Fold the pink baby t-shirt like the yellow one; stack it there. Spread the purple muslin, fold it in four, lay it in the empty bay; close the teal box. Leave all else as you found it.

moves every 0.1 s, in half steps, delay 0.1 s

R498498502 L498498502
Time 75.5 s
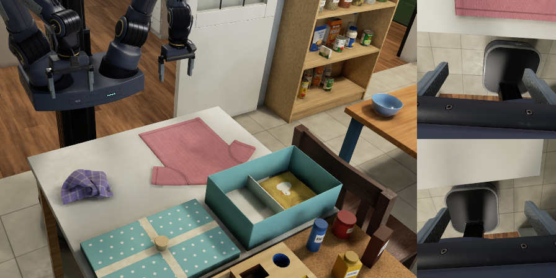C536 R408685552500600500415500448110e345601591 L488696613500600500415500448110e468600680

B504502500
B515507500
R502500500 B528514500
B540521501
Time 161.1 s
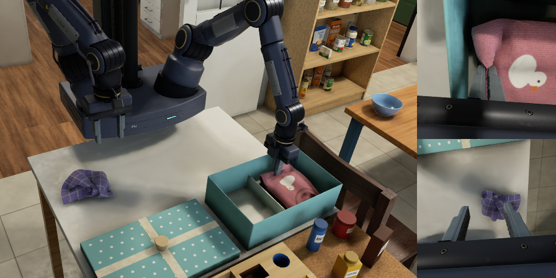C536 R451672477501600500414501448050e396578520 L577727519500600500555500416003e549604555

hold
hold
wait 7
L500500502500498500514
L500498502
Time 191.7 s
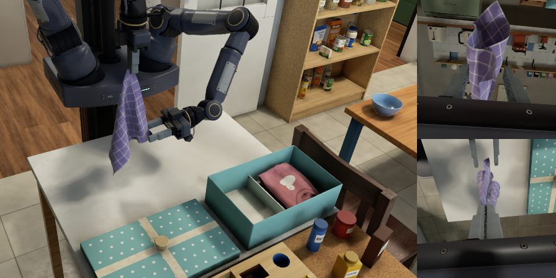C536 R462641513499600501553501415001e390587543 L469695517416512447553500415049e541632599

L500498502500500500485
hold
hold
hold
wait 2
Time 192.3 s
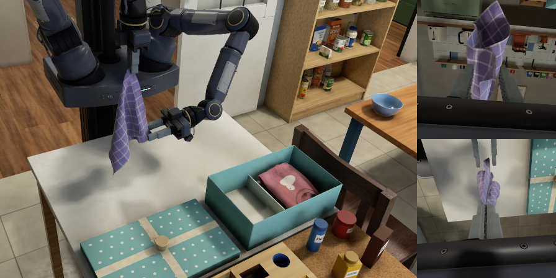C536 R462641513499600501553501415001e390587543 L470695517416512447553500415034e541632599

L498500502500500500483
hold
hold
hold
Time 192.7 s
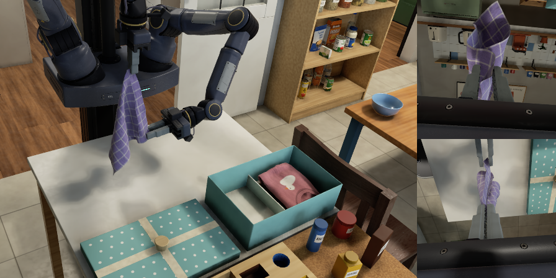C536 R462641513499600501553501415001e390587543 L469695517416512447553500415017e541632599

L500498502500500500491
L500498502500500500491
L498498502498500500495
hold
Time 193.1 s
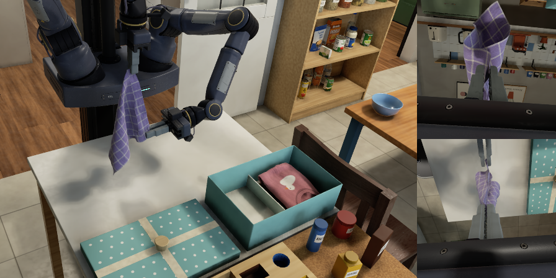C536 R462641513499600501553501415001e390587543 L470695518416511447553500415007e541632599

hold
hold
hold
hold
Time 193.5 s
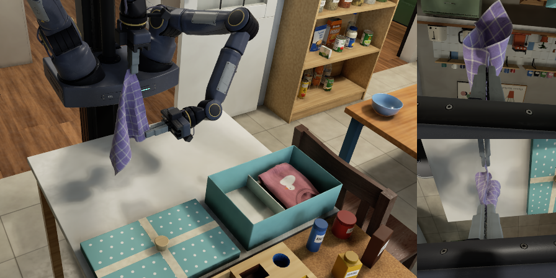C536 R462641513499600501553501415001e390587543 L469695518416511447553500415002e541633599

hold
hold
hold
hold
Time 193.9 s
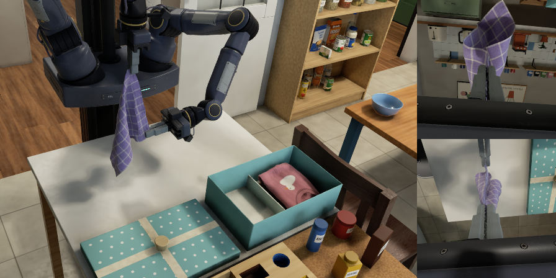C536 R462641513499600501553501415001e390587543 L469695518416511447553500415002e541633599

hold
R500498498498500498500 L508496503503502496500
R499498496499502496500 L517492504507502491500
R501498496 L521490505507500489500
R501498494500500498500 L521490505507500489500
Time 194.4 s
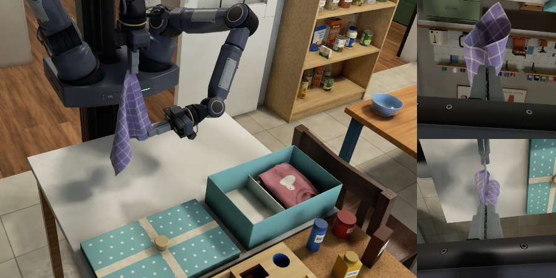C536 R462641512501600500552500415001e390587543 L473694518416518448553500415002e540627600

R503498494500498498500e502510488 L525488507508500487500
R503498494501500496500 L527486507508500487500
R503500492 L529486508508500485500
R505500489502500498500 L533484508508500485500
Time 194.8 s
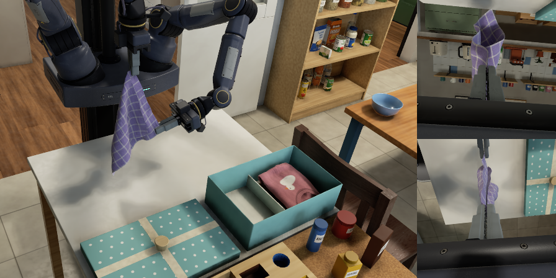C536 R463641510503600501552499415001e390589541 L479691519419529450553500415002e537618603

R507502489501498496500 L535482508510500485500
R507504489501500496500 L537482507512502482500
R507502491501500496500 L537480509512502480500
R507504491501500496500 L537480509512500480500
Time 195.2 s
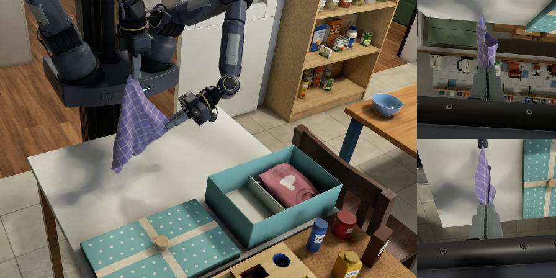C536 R465641507506600503552499415001e391590539 L487688521423543453552500415002e532608605

R509506491501500496500 L539480509512500480500
R509508489504500498500 L539480507512500480500
R511510489503500496500 L541480507513500478500
R511512491 L539480507513500478500
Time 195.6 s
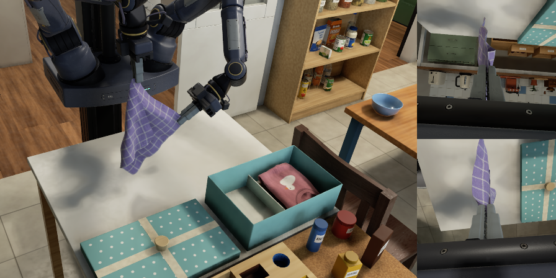C536 R467643504509600505552500415001e392592537 L496684522431559458552500415002e525599607

R511514491501500496500 L539478507513500478500
R513516490501500496500 L539480507513500478500
R513518490501500496500 L539482505513500478500
R513520490501500496500 L537482505513500478500
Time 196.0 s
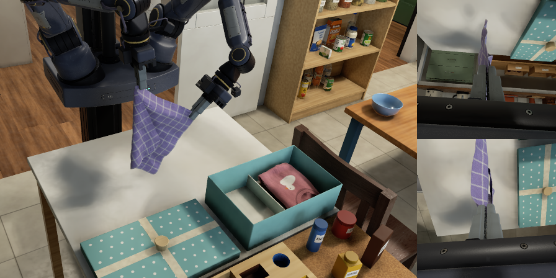C536 R470647502511599506552499415001e394595535 L505680523442573464553500415002e519594607

R513520490503500496500 L537480505513500478500
R513520492503500496500 L535482506512500480500
R515524494501500496500 L535484506512500480500
R517524494501498496500 L535486504514500480500
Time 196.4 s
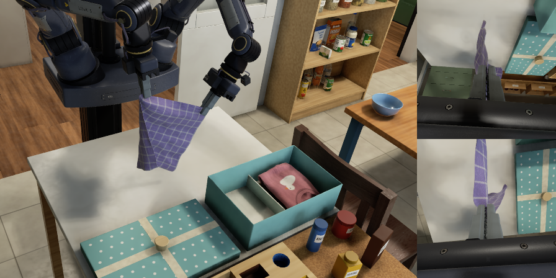C536 R473652499515599508552500415001e396598532 L513676524454584472553500415002e514591606

R515526494501498496500 L533484504514500480500
R515526494501500496500 L531486502512500480500
R516524496 L529486502510500481500
R518524496501500496500 L527486503512500480500
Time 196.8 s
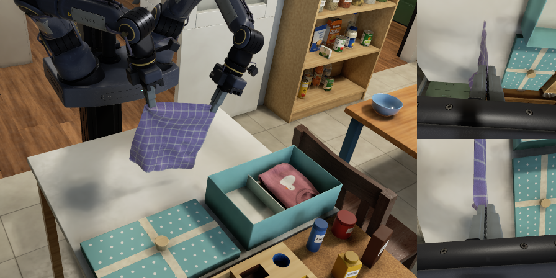C536 R477658498517598510553500415001e398601530 L520673524467592480553500415002e510591604

R516524496501500496500 L525488503512500482500
R514524496502500498500 L523490503510500483500
R514522498502500498500 L521490503508500485500
R514520500502500498500 L520490501508500487500
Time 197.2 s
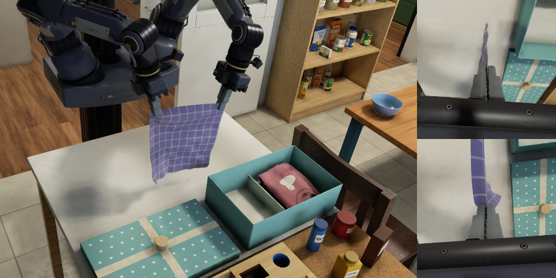C536 R481664497519597512553500415001e400604527 L526671524480597487553500415002e507591601

R512518498 L518490502508500487500
R512516498500500498500 L516490502506500487500
R510514501499500496500 L512492502507500489500
R508512501 L510494501505500491500
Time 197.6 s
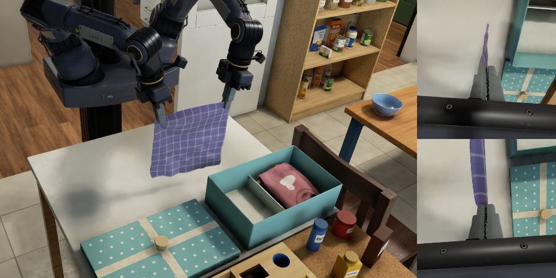C536 R484668496521597512552499415001e402607526 L529669524488599493553500415002e504592598

L506496501503500496500
R500500502500500500500
hold
hold
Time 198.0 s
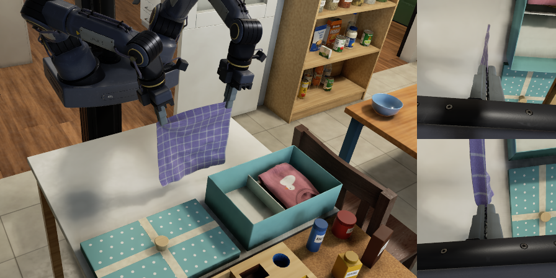C536 R484669496522597512552499415001e402607526 L530669524490599495553501415002e504593597

hold
hold
hold
hold
